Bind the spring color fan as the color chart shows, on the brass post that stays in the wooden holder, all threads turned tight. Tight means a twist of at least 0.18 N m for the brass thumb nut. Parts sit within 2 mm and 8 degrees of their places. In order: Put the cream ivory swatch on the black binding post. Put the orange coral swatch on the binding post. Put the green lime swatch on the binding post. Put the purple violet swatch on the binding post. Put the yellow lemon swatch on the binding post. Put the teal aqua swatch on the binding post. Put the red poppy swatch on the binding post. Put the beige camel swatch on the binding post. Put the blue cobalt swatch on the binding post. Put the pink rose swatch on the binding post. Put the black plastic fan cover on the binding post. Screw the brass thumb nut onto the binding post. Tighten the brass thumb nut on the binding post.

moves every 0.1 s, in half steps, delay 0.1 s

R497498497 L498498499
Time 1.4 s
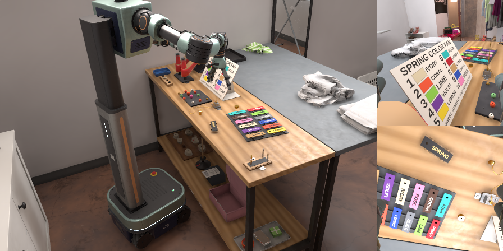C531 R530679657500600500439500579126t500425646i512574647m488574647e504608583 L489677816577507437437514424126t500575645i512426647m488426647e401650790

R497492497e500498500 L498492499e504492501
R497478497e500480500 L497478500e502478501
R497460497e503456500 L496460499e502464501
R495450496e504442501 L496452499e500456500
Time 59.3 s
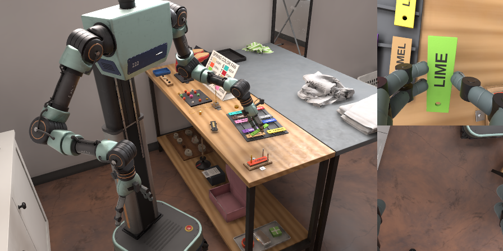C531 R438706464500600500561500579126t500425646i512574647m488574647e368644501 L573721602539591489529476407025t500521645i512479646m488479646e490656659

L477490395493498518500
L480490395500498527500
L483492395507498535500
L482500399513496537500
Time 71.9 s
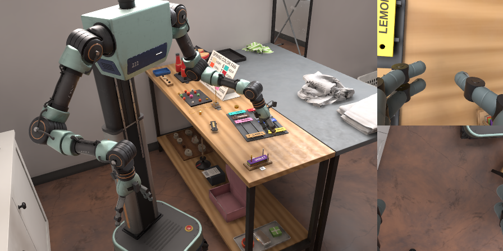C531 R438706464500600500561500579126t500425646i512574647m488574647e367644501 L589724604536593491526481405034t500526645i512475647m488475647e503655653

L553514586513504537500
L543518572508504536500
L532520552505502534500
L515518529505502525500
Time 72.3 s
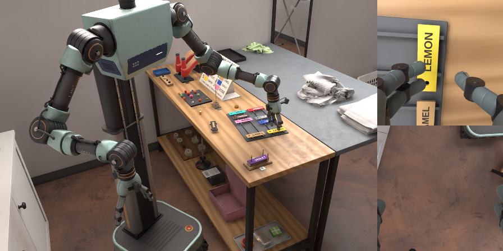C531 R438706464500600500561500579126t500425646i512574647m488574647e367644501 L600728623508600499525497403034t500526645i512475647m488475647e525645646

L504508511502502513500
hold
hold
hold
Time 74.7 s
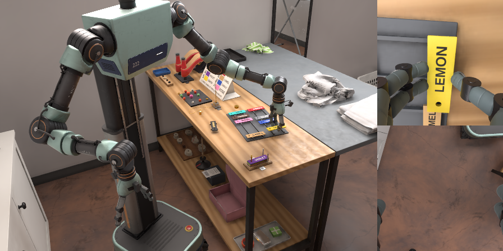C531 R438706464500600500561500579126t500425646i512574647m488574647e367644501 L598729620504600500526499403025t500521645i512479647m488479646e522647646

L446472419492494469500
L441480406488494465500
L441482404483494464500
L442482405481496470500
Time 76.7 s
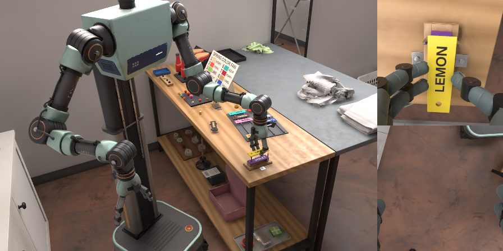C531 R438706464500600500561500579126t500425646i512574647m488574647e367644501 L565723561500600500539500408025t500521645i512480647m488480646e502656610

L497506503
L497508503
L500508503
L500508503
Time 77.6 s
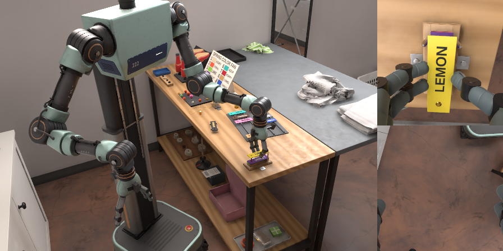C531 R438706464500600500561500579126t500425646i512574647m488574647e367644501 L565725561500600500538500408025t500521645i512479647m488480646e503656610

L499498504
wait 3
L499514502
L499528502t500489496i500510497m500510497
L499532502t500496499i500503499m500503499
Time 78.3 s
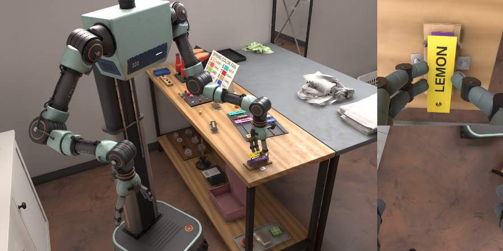C531 R438706464500600500561500579126t500425646i512574647m488574647e367644501 L564728562500600500538500408025t500521645i512479647m488480646e503656610

L499528502t500501500i500499500m500499500
L500516503t500502500i500498500m500498500
L500506503t500503500i500497500m500497500
Lt500503500i500496500m500496500
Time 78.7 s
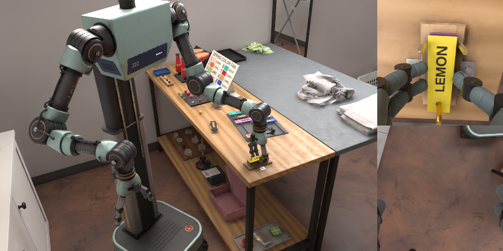C531 R438706464500600500561500579126t500425646i512574647m488574647e367644501 L564732562500600500538500408029t500523645i512478647m488478647e504656609

Li500496500
Lt500502500
hold
Lm500499500
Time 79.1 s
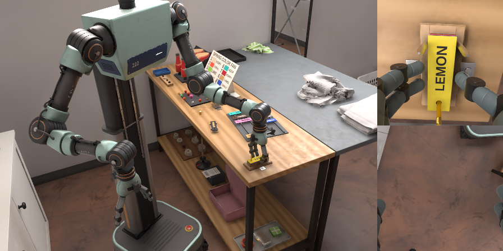C531 R438706464500600500561500579126t500425646i512574647m488574647e367644501 L565733562500600500538500408037t500527645i512473647m488474647e504656609

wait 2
L499472502
L498446506498500499500t500499500i500501500m500501500
L496432529492500491500t500495499i500504499m500504499
L494436559487502481500t500499500i500501500m500501500
L491462587484502473500i500501500m500501500
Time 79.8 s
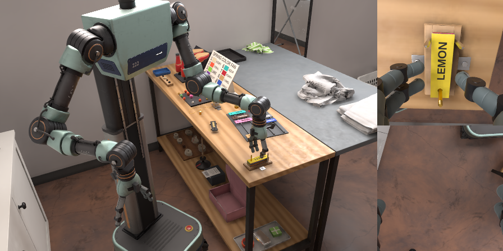C531 R438706464500600500561500579126t500425646i512574647m488574647e367644501 L564722565504600497538496408033t500525645i512475646m488475646e497659618

L489486610482504469500
L487504621485504463500
L490508618490504462500
L488510617499502470500
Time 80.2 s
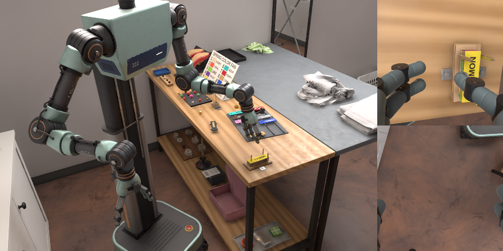C531 R438706464500600500561500579126t500425646i512574647m488574647e367644501 L563720586527595486532477408034t500526645i512475647m488475646e484660648

L491508614509502484500
L492508613514500493500
L494508614515500497500
L493510615517500499500
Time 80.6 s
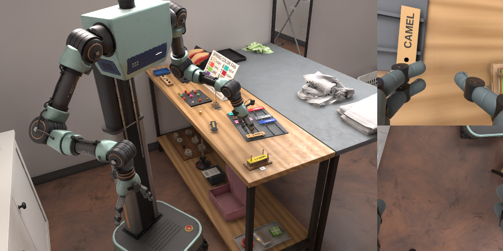C531 R438706464500600500561500579126t500425646i512574647m488574647e368644501 L561721610537592491529479407034t500526645i512475647m488475646e483651671

L492508613517502499500
L491508614517502499500
L491508614517500502500
L493508615515500510500
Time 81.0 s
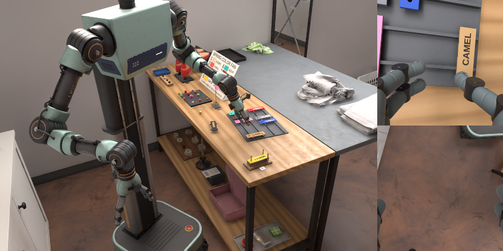C531 R438706464500600500561500579126t500425646i512574647m488574647e368644501 L559723631538593500528489405034t500526645i512475647m488475646e486640684

L495508612511500518500
L497508614509502521500
L495508612506502524500
L494510611499504528500
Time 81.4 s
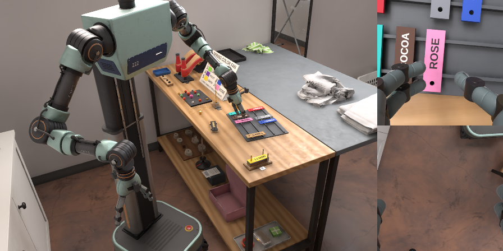C531 R438706464500600500561500579126t500425646i512574647m488574647e368644501 L558726658526596509527501404034t500526645i512475647m488475646e501617698

L494512601494502532500
L497514585491502529500
L499518560488502526500
L498516530489500519500
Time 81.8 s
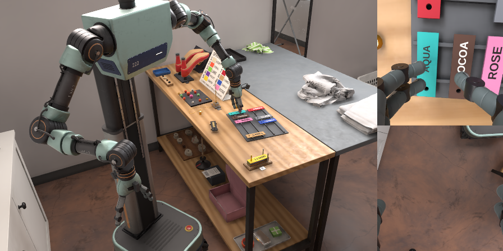C531 R438706464500600500561500579126t500425646i512574647m488574647e367644501 L557728676508600505525503403034t500526645i512475647m488475646e508609699

hold
hold
hold
hold
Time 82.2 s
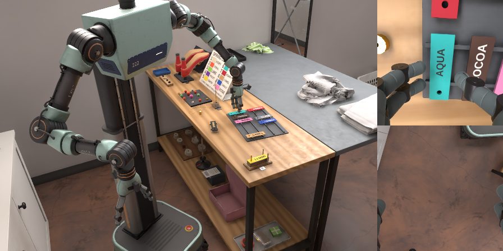C531 R438706464500600500561500579126t500425646i512574647m488574647e367644501 L556730680500600500525500403034t500526645i512475647m488475646e507612698

hold
hold
L497498497
hold
hold
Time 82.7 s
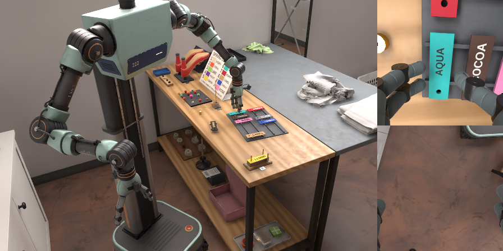C531 R438706464500600500561500579126t500425646i512574647m488574647e367644501 L556730679500600500525500403034t500526645i512475647m488476646e507612698

hold
L499514502
L499526502
L500530500
L500524500t500496500i500504500m500504500
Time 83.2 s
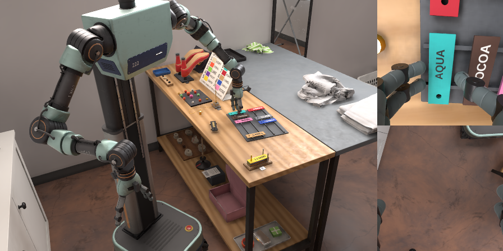C531 R438706464500600500561500579126t500425646i512574647m488574647e368644501 L556735679500600500525500403034t500526645i512475647m488475646e504619696

L498514499t500495500i500505500m500505500
Li500505500
Lt500497499i500503499m500502499
L498494499t500491497i500507498m500506498
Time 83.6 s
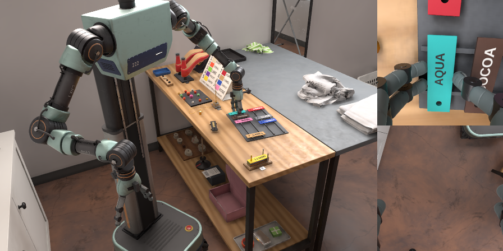C531 R438706464500600500561500579126t500425646i512574647m488574647e368644501 L556737679500600500525500403028t500523646i512478647m488478647e503621695

L500474494t500485494i500511496m500511496
L502454483501500498500t500485494i500511496
L501450450505498488500t500485494i500513496m500513496
L500456415508496478500t500485495
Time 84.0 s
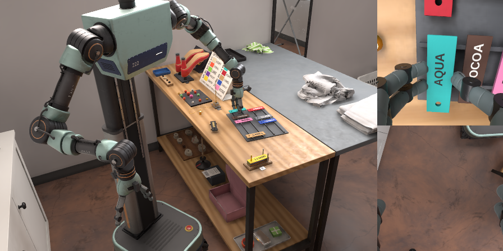C531 R438706464500600500561500579126t500425646i512574647m488574647e368644501 L557730675503600502526501403025t500521645i512479646m488479646e507612698

L497470397509496471500
L500482394508496467500
L502488391502496464500
L505488390498498466500
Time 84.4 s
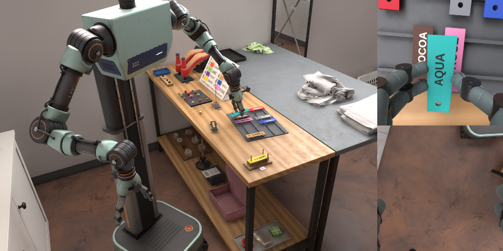C531 R438706464500600500561500579126t500425646i512574647m488574647e368644501 L558725653525597507528500404025t500521645i512479646m488479646e498623696

L505488393493498475500
L507488392488498484500
L508490387484500491500
L506490389483500496500
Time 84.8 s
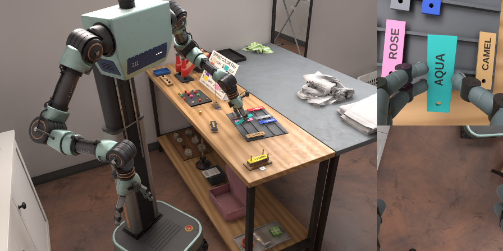C531 R438706464500600500561500579126t500425646i512574647m488574647e368644501 L560723630537593500529489405025t500521645i512479646m488479646e486641683

L507490392483500498500
L505488390483500501500
L505490390485500503500
L505490393485498503500
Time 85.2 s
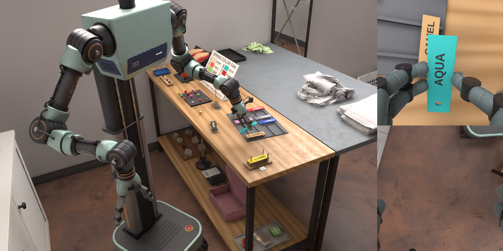C531 R438706464500600500561500579126t500425646i512574647m488574647e368644501 L561721609537592491529479407025t500521645i512479646m488479646e483651671

L507490392486498504500
L508488390488500508500
L508490393497498519500
L509490392505498531500
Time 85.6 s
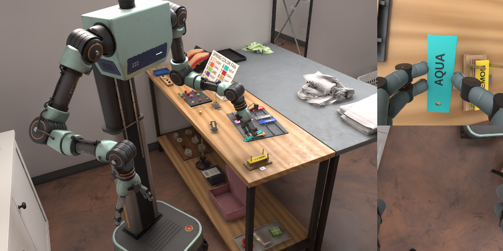C531 R438706464500600500561500579126t500425646i512574647m488574647e368644501 L563719584531594484532474409025t500521645i512479646m488479646e483661643

L511496390511496536500
L510504397517496536500
L505516425519498533500
L504522456519500527500
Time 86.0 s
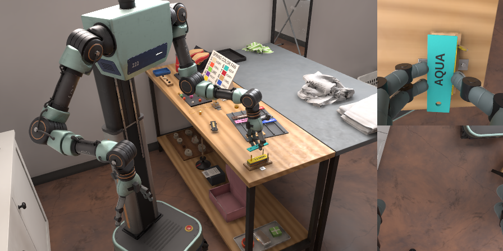C531 R438706464500600500561500579126t500425646i512574647m488574647e368644501 L564720564509599493538490408025t500521645i512479646m488479646e494660621

L501518487511500515500
hold
hold
hold
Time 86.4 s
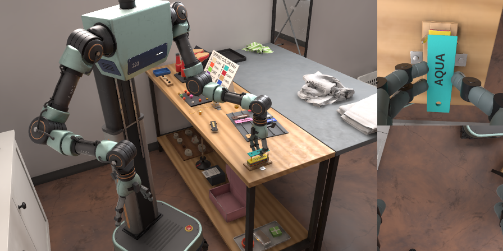C531 R438706464500600500561500579126t500425646i512574647m488574647e367644501 L564723561500600500539500408025t500521645i512479646m488479646e502656610

L500500503
hold
hold
L502500504
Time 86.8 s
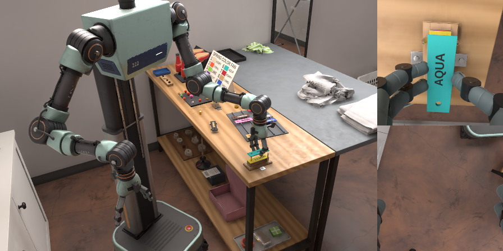C531 R438706464500600500561500579126t500425646i512574647m488574647e367644501 L564723561500600500539500408025t500521645i512479646m488479646e502656610

hold
hold
hold
L500500503
L499504504
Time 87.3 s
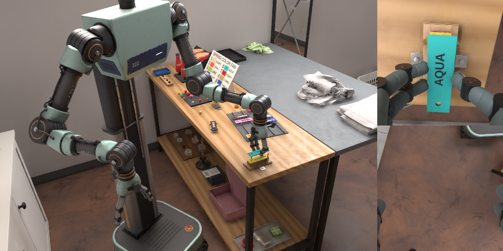C531 R438706464500600500561500579126t500425646i512574647m488574647e367644501 L565723561500600499539499408025t500521645i512479646m488479646e502656610

L499506504
L497508503
L499508502
L499508502
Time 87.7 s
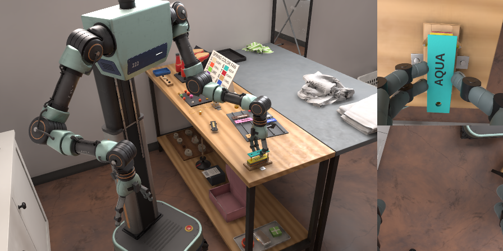C531 R438706464500600500561500579126t500425646i512574647m488574647e367644501 L565725562500600499539499408025t500521645i512479646m488479646e502656611

hold
hold
hold
hold
hold
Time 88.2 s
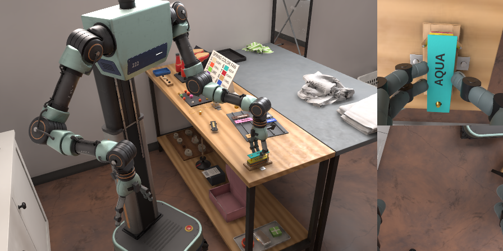C531 R438706464500600500561500579126t500425646i512574647m488574647e367644501 L565726562500600499539499408025t500521645i512479646m488479646e502656610

L497496503
hold
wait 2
L499512502
L499524502t500489496i500509497m500509497
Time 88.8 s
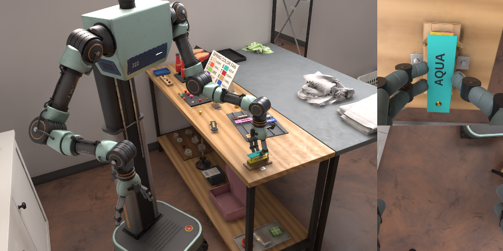C531 R438706464500600500561500579126t500425646i512574647m488574647e367644501 L564726562500600499539499408025t500521645i512479646m488479646e502656611

L500528503t500496499i500503499m500503499
L500524503500500500500t500501500i500499500m500499500
L500514503t500502500i500498500m500498500
Lt500503500i500497500m500497500
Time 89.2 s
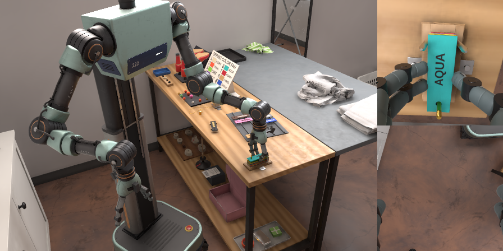C531 R438706464500600500561500579126t500425646i512574647m488574647e367644501 L564731562500600500539500408027t500522645i512478646m488479646e503656610

Lt500503500i500497500m500497500
Li500497500
L499494502t500502500m500498500
L499472502
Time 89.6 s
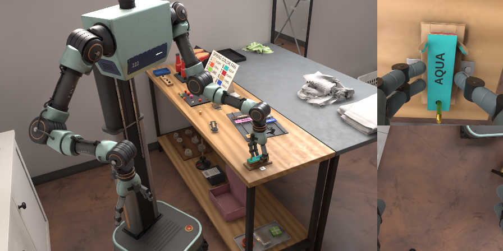C531 R438706464500600500561500579126t500425646i512574647m488574647e367644501 L564732562500600500539500408034t500526645i512475647m488475646e503656610

L500450506498500499500t500499500i500501500m500500501
L503438530494500489500t500499500i500501500m500501500
L507442562487502481500m500501500
L508464592484504473500
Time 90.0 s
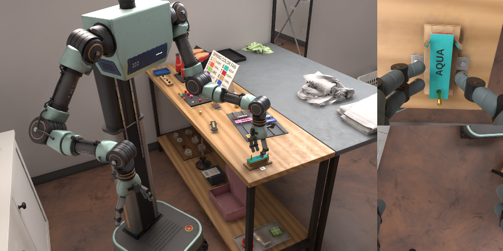C531 R438706464500600500561500579126t500425646i512574647m488574647e367644501 L565723563503600498539497408034t500526645i512475646m488475647e500658613

L513488610484504467500
L515504617487504463500
L517508615490502462500
L515508611499502470500
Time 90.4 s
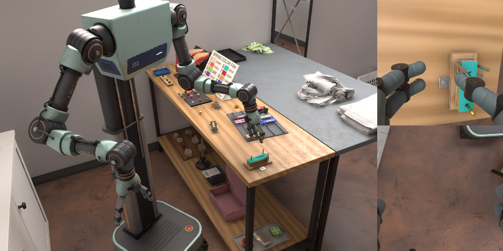C531 R437706464500600500561500579126t500425646i512574647m488574647e367644501 L568719584525596487534479408034t500526645i512475646m488475647e491661640

L516508609509502481500
L518508608514500491500
L519508609514500496500
L519508609515500497500
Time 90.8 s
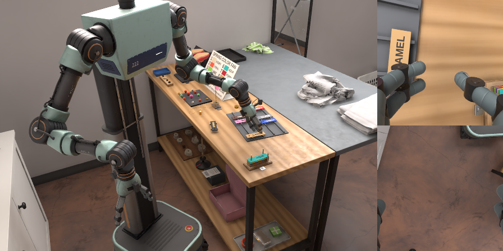C531 R438706464500600500561500579126t500425646i512574647m488574647e368644501 L572721609539592491529479407034t500526645i512475646m488475647e491652667

L518506611515500497500
L516506609515500497500
L516506609514500499500
L518508611516500500500
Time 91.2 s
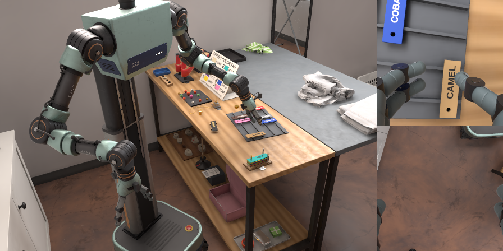C531 R438706464500600500561500579126t500425646i512574647m488574647e368644501 L575723629541591500529487405034t500526645i512475646m488475647e495644678

L518508608514500502500
L518508608512502505500
L519506612512502510500
L519506612507502522500
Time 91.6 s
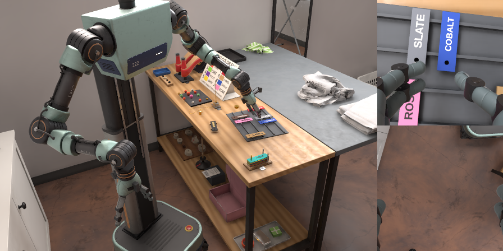C531 R438706464500600500561500579126t500425646i512574647m488574647e368644501 L580725655538592509528498404034t500526645i512475646m488475647e502629690

L519506612500502534500
L521508603493502536500
L521510598490502536500
L515514574488502532500
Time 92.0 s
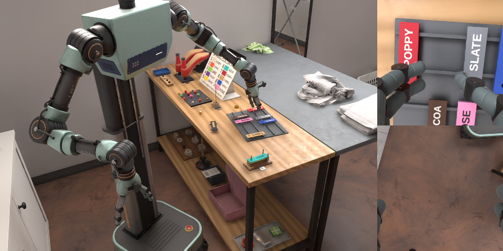C531 R438706464500600500561500579126t500425646i512574647m488574647e367644501 L583727675520598509526503404034t500526645i512475646m488475647e510624691

L509518550486502528500
L500516524491502519500
hold
L496500502502500501500
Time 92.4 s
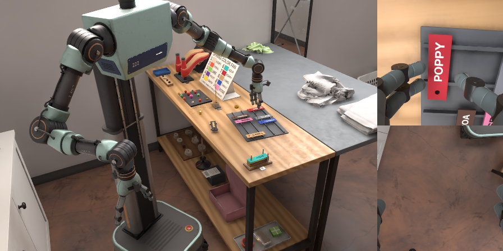C531 R438706464500600500561500579126t500425646i512574647m488574647e367644501 L585730686500600499525499403034t500526645i512475646m488475647e518630681

hold
L497498503
L497508503
L499522502
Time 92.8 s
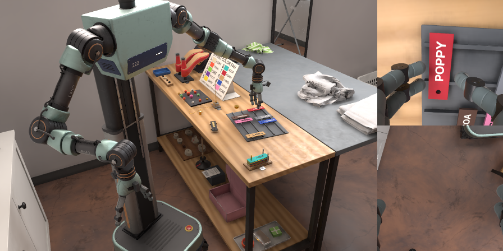C531 R438706464500600500561500579126t500425646i512574647m488574647e367644501 L585731687500600500525500403034t500526645i512475646m488475647e518630680

L499528502
L500526500t500498500i500502500m500502500
L497516500t500496500i500505500m500505500
Lt500496500
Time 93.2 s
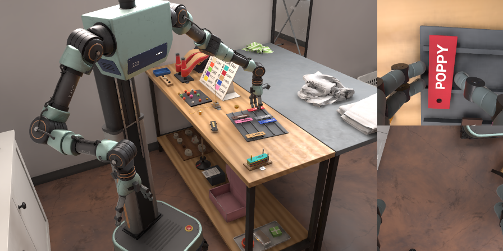C531 R438706464500600500561500579126t500425646i512574647m488574647e367644501 L585736687500600500525500403032t500525645i512476646m488476646e520634674

Lt500499500i500501500m500501500
L499496502t500494498i500504499m500504499
L500478497t500488496i500508497m500509497
L499458489t500484494i500512496m500512496
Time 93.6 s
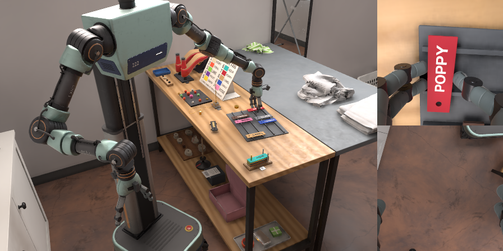C531 R438706464500600500561500579126t500425646i512574647m488574647e367644501 L585737687500600500525500403028t500523645i512478647m488478647e520634674

L494452471504498493500
L486460448505498485500i500512496m500512496
L482468432506498481500
L480478416508498475500
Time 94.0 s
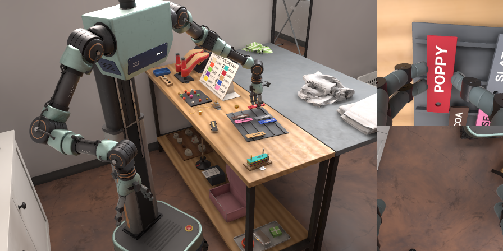C531 R438706464500600500561500579126t500425646i512574647m488574647e367644501 L584728679506600503526502403025t500521645i512479646m488479646e513626687

L477486398509496465500
L475488388504496461500
L475488388502498462500
L478488391495498469500
